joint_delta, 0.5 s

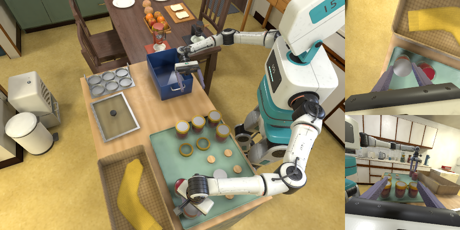R joints 68 31 -74 61 -22 77 -95, 507 -10 182, -28 96 -9, 96 28 0, 104. L joints 96 66 -96 59 -88 92 48, 486 574 104, 0 0 -100, 82 -58 0, 65. Torso joints 386. Base. Camera 553 795 1068, 4 -57 -82, -100 -8 0

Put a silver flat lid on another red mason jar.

L499504501506500495502510 B500500500
